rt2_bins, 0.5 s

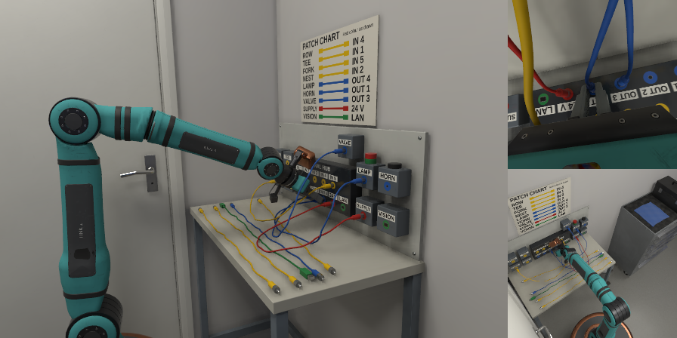R 772 -129 92, 79 -6 -61, 8 100 0, 12. Camera 63 -1054 406, 45 88 -18, 89 -46 -3

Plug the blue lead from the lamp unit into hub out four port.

0 127 128 127 128 128 128 192
